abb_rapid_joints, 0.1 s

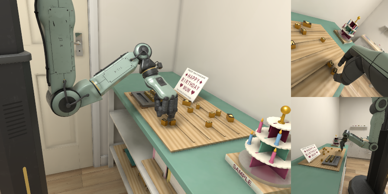R joints 12 -7 128 -41 -107 63, 387 -194 57, 0 -4 -100, -3 -100 4, 17, tips 19 31 148, 20 82 150, 8 52 90, -13 48 80. Torso joints 635. Base. Camera -246 -674 452, 68 63 -38, 70 -71 6
MoveAbsJ [12.0,-7.4,127.9,-40.6,-107.4,62.7], vmax, fine, tool0;
g_MoveTo 17.1;
Set_thumb [19.3,30.8,148.4];
Set_index [20.3,81.7,150.1];
Set_middle [7.5,52.3,89.8];
Set_ring [-13.3,48.5,79.6];
Set_torso [635.1];
Set_base [0.0,0.0,0.0];

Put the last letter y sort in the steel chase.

MoveAbsJ [12.1,-7.6,125.9,-40.3,-106.0,64.6], vmax, fine, tool0;
g_MoveTo 12.0;
Set_thumb [19.3,32.8,148.4];
Set_index [20.3,79.7,150.2];
Set_middle [8.5,52.3,89.8];
Set_ring [-13.3,48.5,80.6];
Set_base [0.1,0.0,0.0];
